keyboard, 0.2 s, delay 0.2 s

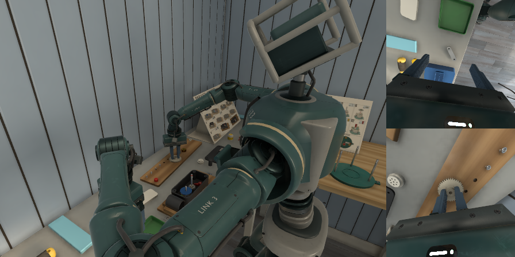R -85 612 962, 1 100 -1, -95 0 -31, 20. L -173 466 426, 1 100 0, 85 0 -53, 99. Base. Camera 1494, 0 43 90, 100 -1 0

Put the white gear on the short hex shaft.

R> r14 x19
